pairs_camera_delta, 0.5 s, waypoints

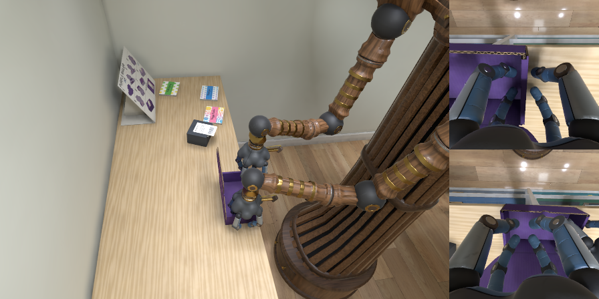R 111 107 1247, -6 68 73, -57 57 -59, 34, tips 0 -27 179, 27 0 179, 0 27 179, -26 0 179. L 81 299 1199, -7 68 73, 81 47 -36, 48, tips 0 33 179, 34 0 178, 0 -34 179, -33 0 178. Base. Camera 1107, 5 -68 -73

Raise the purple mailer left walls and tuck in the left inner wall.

R: position x=+0 y=+0 z=+1 rotation rx=+0.2 ry=+0.1 rz=+0.0 grip=+1 thumb thumb_x=+0 thumb_y=+0 thumb_z=+0 index index_x=+0 index_y=+0 index_z=+0 middle middle_x=+0 middle_y=+1 middle_z=-1 ring ring_x=+0 ring_y=+0 ring_z=+0 | L: position x=+6 y=-36 z=-55 rotation rx=-0.5 ry=-0.5 rz=-0.4 grip=-3 thumb thumb_x=+0 thumb_y=-1 thumb_z=+0 index index_x=+0 index_y=+0 index_z=+0 middle middle_x=+0 middle_y=+2 middle_z=+0 ring ring_x=-1 ring_y=+0 ring_z=+1 | base forward=+0 left=+0 turn_left=+0.0
